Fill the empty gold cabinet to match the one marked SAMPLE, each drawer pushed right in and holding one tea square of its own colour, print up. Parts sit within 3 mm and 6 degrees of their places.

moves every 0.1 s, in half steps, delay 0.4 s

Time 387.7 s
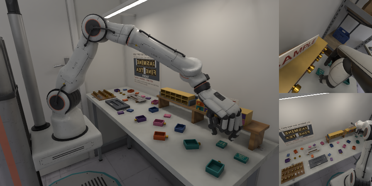C516 R580591391506600504566499425024t522535676i521599678m509562605r486557594l469555584e457482422

Rt500503500i500498500
Rt500506499i500495499m500500496r500501496l500501497
R498504500t500504499i500496499r500500496l501500496
Rt500505499i500496499m500500495r500500496l501501496
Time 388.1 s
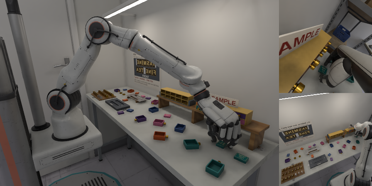C516 R580598390506600504565499424022t521537676i522598678m509562605r486557593l470555584e460485421

R498502500t500504500i500498500m500500495r500500496l501501497
Ri500498500r500500496l501501497
Rt500503500m500500496r500501496l500501497
Rt500504499i500497500m500500496r500501496l500501497
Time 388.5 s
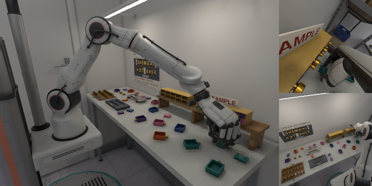C516 R580599390506600504565499424016t521540676i522594677m509562601r486557590l470556581e461485421

Rm500500496r500501496l500501497
Rt500504499m500501496r500501496l500501497
Rt500504499i500497499
Rm500501498r499502498
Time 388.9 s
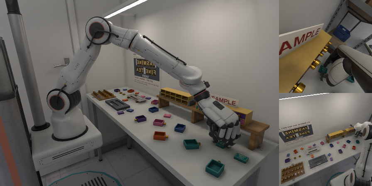C516 R580599390506600504565499424014t522542676i522592677m509562596r486558585l470557577e461485421

hold
R496500499r499502499l500500499
R495488497
R492474490
R476464468t500504500
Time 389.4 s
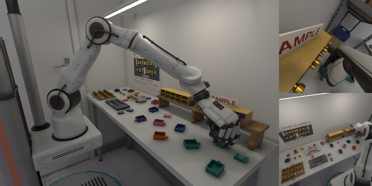C516 R580599390506600504565499424013t522543676i522591677m509563591r486559581l469559574e461485421

R456466441500498500500
R437474414500496498500
R426484399500494500500i500496500
R421490394500496500500t500504499
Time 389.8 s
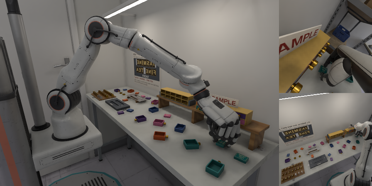C516 R579596389506600504564499424013t522543675i522592677m509563590r485561580l469559573e459484421

R428494402500496500500i501495499
R445496426t500505499i501494499
R464496453
R484498480t500506499
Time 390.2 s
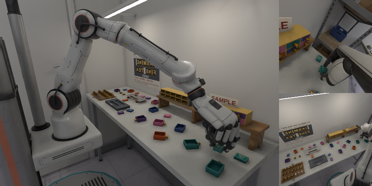C516 R567591372506600504567499425013t521543676i522592677m509563590r485561580l469559573e449478416

hold
hold
R500498502
hold
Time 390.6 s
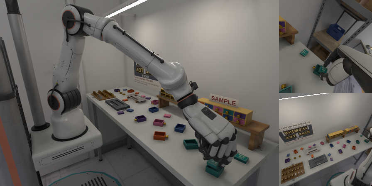C516 R555590356506600504568499427012t521543676i522591678m509563590r485561580l469559573e443476412

hold
R500498502
hold
R500498502
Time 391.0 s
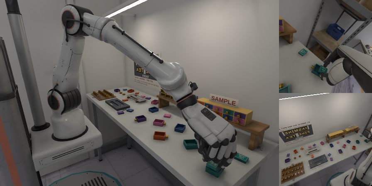C516 R554591355506600504568499427012t521544676i522591678m509563590r485561580l469559573e443476412

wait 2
R506502510498500498500
R513506515
R511510515498502498500
R506510510
R501508504
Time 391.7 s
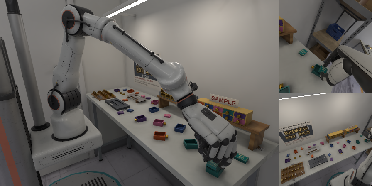C516 R554591355506600504568499427012t521544676i522591678m509563590r485561580l469559573e443476412

R500506502t501504499
R498504500t500501500i500498500
Rt500499500i500501500
R496500499t500499500i500501500
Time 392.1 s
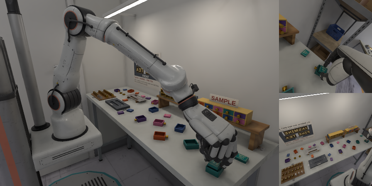C516 R557593357507600503567497426012t521544676i522591678m509563590r485561580l469559573e444477412

Rt500498500i500502500
R498496502t500497500i500503500
Rt500493500i500506500m500499502r500499502l500499502
R500496502t500490500i500508500m500499507r500498506l501498505
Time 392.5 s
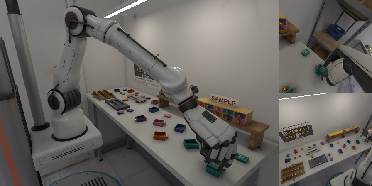C516 R557594357507600503567497426013t521543677i522592678m509563590r485561580l469559573e445477412

Rm500500508r500498505l501499504
Rm499500509r501496506l501498508
Rm499500508r501497505
R500498502498500502500m500500503r500498505l501499506
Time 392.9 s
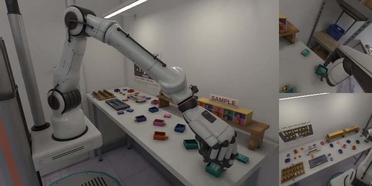C516 R557594357508600503567497426019t521539677i522596678m509563591r485560581l469558573e445477412

R506500508492500508500m500500503
R515502514486500517500m500500503r500500502
R524508520479500528500m500500503r500501502
R526512522476500532500r500501502
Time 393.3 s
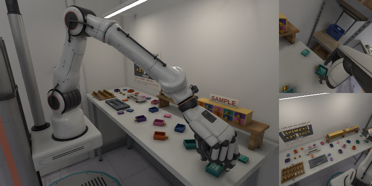C516 R557594357508600503567497426029t521532676i522602678m509562601r486556588l469556582e445477412

R519516517483500523500
R506514508t501503500i500497500r500501501
R500506502498500502500t500508500i499491500
Rt501512500i500488500
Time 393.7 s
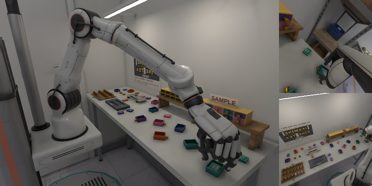C516 R559595359495600494568499426029t521531676i522602678m509562605r486556592l470556584e451480413

Rt500501500i500498500
Rt501506498i501494498m500500498r500500498l500500499
Rt501512497i502487496m500499495r500500496l501500496
Rt502517496i502484496r500500496
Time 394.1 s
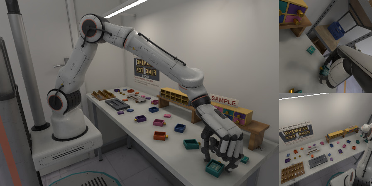C516 R561598361484598486567500426025t521534677i522600678m509562605r486557593l470556584e457483415

Rt501516496m500500495r500500496l501501496
Rt501517496i502484496m500500495r500500496l501501496
Rr500500496
Rm500500496r499501496l500501497
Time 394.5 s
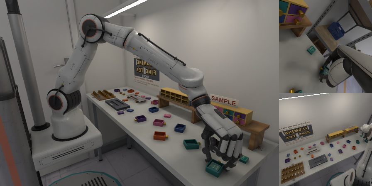C516 R561598361485598486568500426020t521538676i522595678m509562603r486557592l470556583e457483415

R498496502m500500496r499501496l500501497
R498486502
R496474507500496500500m500500496r500501496l500501497
R490462526500482500500
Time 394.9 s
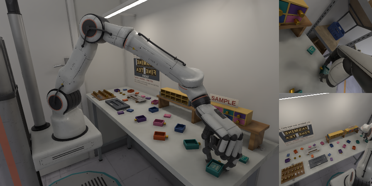C516 R561598361485598486568500426018t521539676i522595678m509562597r486557587l470557578e457483415

R480460551500466500500m500501497r500502498l500501498
R470464579500446500500
R461472598500434500500t502516496m500502498r499502499
R463478592500438500500
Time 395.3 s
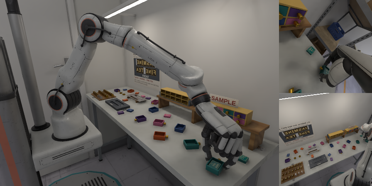C516 R561595361485598486568500427018t521539676i522595678m509562593r486558582l470558574e456482415

R467482581502446500500
R474486568504452501500
R479488559504458501500
R477490554504464501500
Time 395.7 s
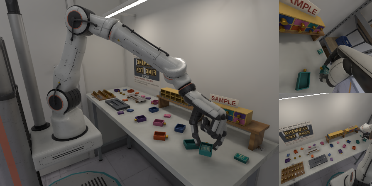C516 R556588377491598480590499457019t521539676i522595678m509563589r486560580l469559573e441474420

R480490553504466501500
R480490553504464501500
R480488553503464503500
R479486555504462501500
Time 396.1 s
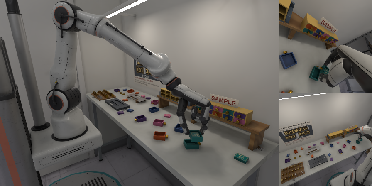C516 R550584392499597477600499494019t522539676i522595678m509564589r485560580l469559573e429470423

R478486561504458501500
R474486568502454500500
R472482578502448500500
R465480591504438501500
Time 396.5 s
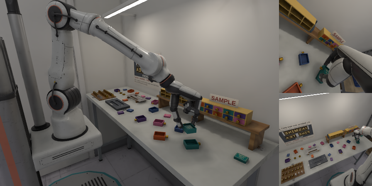C516 R546582404505597477598500520019t522539676i522595678m509564589r485560580l469559573e423469425

R463480600504428501500
R459482608503422503500
R459484610503420503500
R460490612503420503500
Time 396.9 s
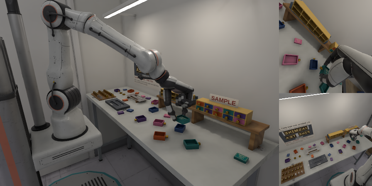C516 R541579419512597480585500553019t522539676i522595678m509564589r485560580l469559573e417468426

R460496614503420503500
R460500612503420505500
R460500612503420505500
R466500605503426505500
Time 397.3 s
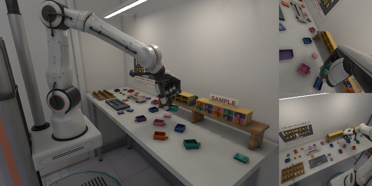C516 R534576439521597487549501587019t522539676i522595678m509564589r485560580l469559573e416468427

R474502595503434505500
R492502570503454505500
R506500544503476503500
R505498522503490503500
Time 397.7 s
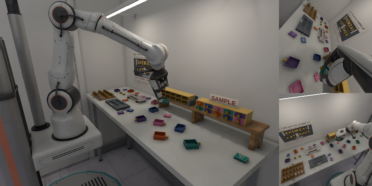C516 R525574468524597502483502598019t522539676i522595678m509564589r485560580l469559573e425469429

R501500506
hold
hold
hold
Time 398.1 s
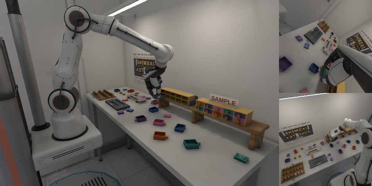C516 R522575484520597511449501586019t522539676i522595678m509564589r485560580l469559573e436472433

hold
R498498498
hold
R498498498
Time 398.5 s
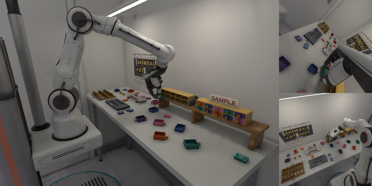C516 R522575485519597512448500585019t522539676i522595678m509564589r485560580l469559573e438473433

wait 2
R504498499
R508496500
R510496500
R512498503500500498500
R515498507
R518498512
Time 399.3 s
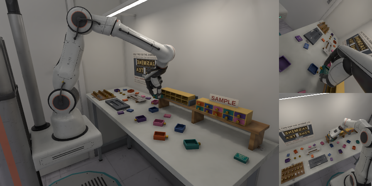C516 R523575485519597512448500585019t522539676i522595678m509564589r485560580l469559573e438473433

R520498513
R522498513
R516498510
R509498506
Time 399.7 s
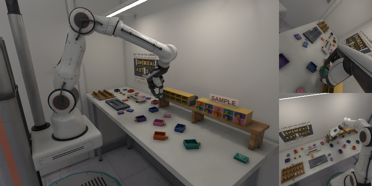C516 R526574486520597512448500585019t522539676i522595678m509564589r485560580l469559573e440474434

hold
hold
hold
R500498500t501508498i501492498
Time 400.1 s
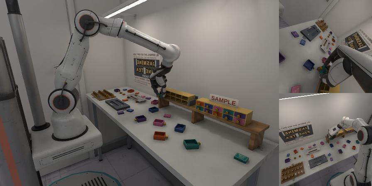C516 R530575489519597512448500585019t522539676i522595678m509564589r485560580l469559573e445476435

Rt499500500i500499500
Rt500499500i500501500
Rt500499500i500502500
R497498497t500499500i500502500
R495498497t500498500i500502500
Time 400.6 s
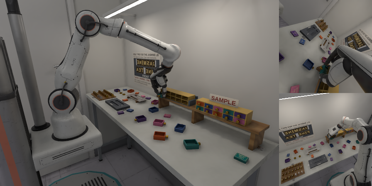C516 R531574489520597512448500585020t522538676i522595678m509564589r485560580l469559573e445476435

R489498493t500497500i500502500
R484498488m500500501r500500501l500500501
R476500478500504500500t500498500m500499507r501497504l500500504
R475502468500510500500i500501500m500497510r500498509l500499505
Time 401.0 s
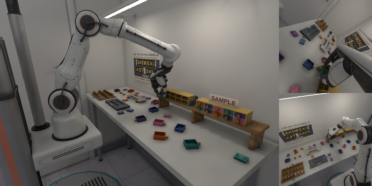C516 R531574489520597512448500585023t521536676i522598678m509564589r485560580l469559573e445476435

R485502458500516500500t500499500m499498512r500499506l501497508
R498504456500520502500m499500509r500499504
R506504466500518502500m500500503r500500503l501499503
R506502481498512500500m500500503l501500502
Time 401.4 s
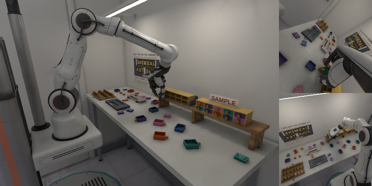C516 R527575485520597512450500587026t521534676i522600678m509563593r486558583l468559575e441474434

R510500494498506500500m500500503r500500503l501500502
R510500502r500500503
R512498509r500500503l500499502
R516496512500500498500
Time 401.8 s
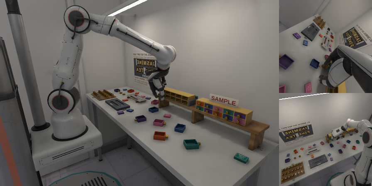C516 R527576477521597509462499592027t521533676i522601678m509561602r486557589l469556581e437472431

R518496510
R516498510r500500501
R512498509
R511498507
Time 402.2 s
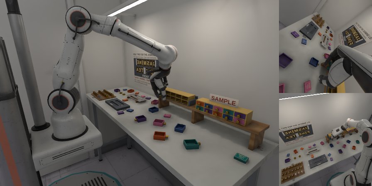C516 R530576478521597508463500593027t521533676i522601678m509561605r486557593l470556584e438473431

hold
Ri499500500
hold
hold
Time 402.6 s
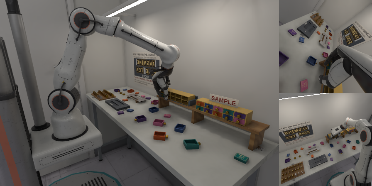C516 R533575480521597508463500593027t521533676i522601678m509561605r486557594l469555585e441474432

R489498495
R474498496500500500500t501504499i500496499m500500499r500500499l501500499
R454498512500500502500t501510498i501490498m500500496r500500496l501501497
R439498533499498504500t501516497i502484497m500500495l501501496
R429498560497496505500t499496501i499503501m500501502r500500501l500500501
R422498581496494507500t500499501i500500501m500501502r500500502l500500501
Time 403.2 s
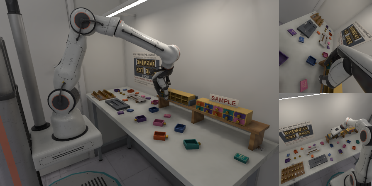C516 R533576480521597508463500593027t521533676i522601678m509561605r486557594l469555585e441474432

R420500591498494510500t499492502i498508502m500500503r500500503l500500503
R420506589498494510500m500500502l500500501
R420514589498494510500t500497501
R418520590500494510500
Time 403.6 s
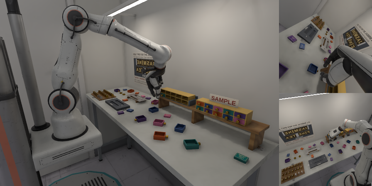C516 R521576488519598507462500592010t522544674i523589676m509561601r486557591l470556582e433471433

R420524589500494508500
R420528589500496508500
R420528589500496508500
R423526587500494508500
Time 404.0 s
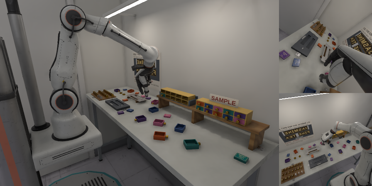C516 R503577508512599504458501591022t521536676i521597678m509562605r486557593l469556584e428470437

R425526586500494508500
R431526579502496509500
R448524558503496507500
R467520536503498505500
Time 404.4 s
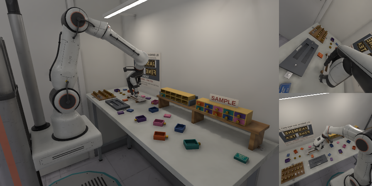C516 R485584527506600502455501589023t521536677i521598678m509562606r486557594l469556584e428471443

R484510515
hold
hold
hold
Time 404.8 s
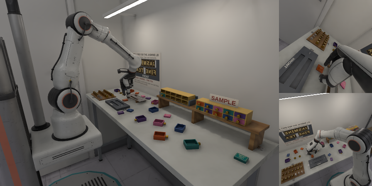C516 R471589543501600500451501587023t521536677i521598678m509562606r486557594l469556584e430474451

hold
R500498498500500500500
R500510500
R500528500
